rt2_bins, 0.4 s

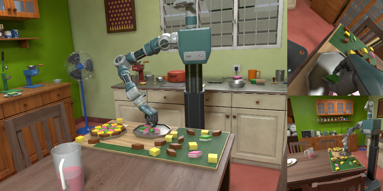R 295 -236 790, -1 0 -100, 20 98 0, 10, tips 15 29 124, 15 65 126, 6 43 72, -10 40 64, -21 39 58. Base. Camera 1658 109 1302, -94 -27 -22, -26 96 -6

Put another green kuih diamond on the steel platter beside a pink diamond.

0 128 129 127 128 128 128 236 128 127 128 128 128 128 128 128 128 128 128 128 128 128 128 128 128 128
